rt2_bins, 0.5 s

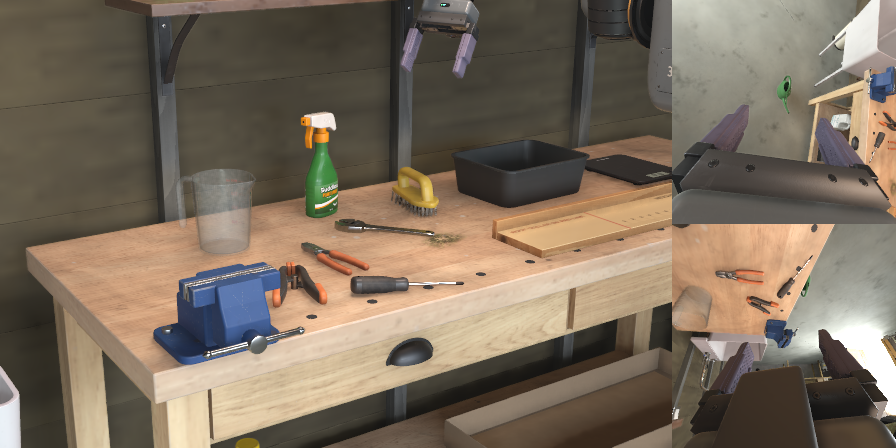R 275 -454 368, 50 21 -84, -42 91 -2, 94. L 410 349 364, 56 -15 -81, 3 -98 20, 94. Base. Camera 1374 958 653, -51 -80 -31, -84 54 0

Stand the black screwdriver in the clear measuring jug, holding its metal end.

0 178 138 60 130 162 92 109 128 128 128 128 128 128 0 128 128 128
